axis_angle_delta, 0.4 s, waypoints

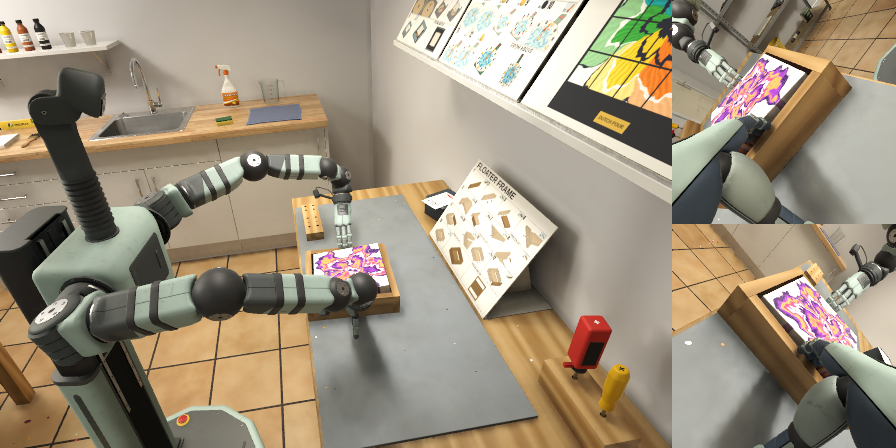R 589 11 62, 0 0 -100, -10 100 0, 81, tips 13 -31 89, 17 110 90, 3 115 89, -10 113 86. L 559 371 61, -1 -1 -100, -6 100 -1, 81, tips 12 31 89, 18 -110 90, 3 -114 89, -10 -114 85. Base. Camera 606 -756 816, -4 85 -53, 100 1 -7

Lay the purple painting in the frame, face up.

right position: 0.0 -0.3 0.1; rotation: -0.17 -0.41 0.90 0.2; thumb: 0.0 0.0 0.1; index: 0.1 -0.1 0.0; middle: 0.0 -0.3 0.1; ring: -0.1 -0.2 0.2
left position: 0.0 0.4 0.1; rotation: 0.46 -0.18 -0.87 0.4; thumb: 0.0 0.0 -0.1; index: 0.0 0.2 0.1; middle: 0.0 0.2 0.1; ring: 0.0 0.3 0.2
base: 0.0 0.0 0.0
